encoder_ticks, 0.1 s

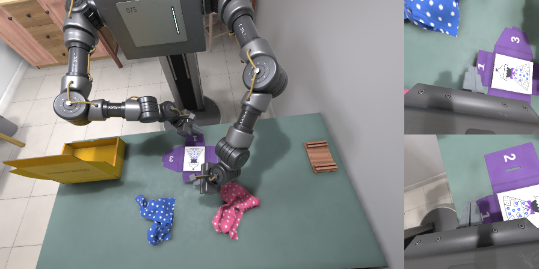R joints 75 6 -109 104 -37 -22 -92, 391 113 39, 3 57 -82, 100 -6 0, 1. L joints 85 16 -126 61 -24 35 -121, 634 96 40, -3 -57 -82, -100 7 -1, 0. Torso joints 651. Camera 819 200 813, -47 -9 -88, 3 99 -11
2896,2118,813,3232,1632,1795,996,1,3019,2234,612,2743,1780,2441,676,0,651

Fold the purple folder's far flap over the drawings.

2880,2115,804,3240,1639,1768,992,5,2999,2206,602,2673,1785,2480,667,3,651
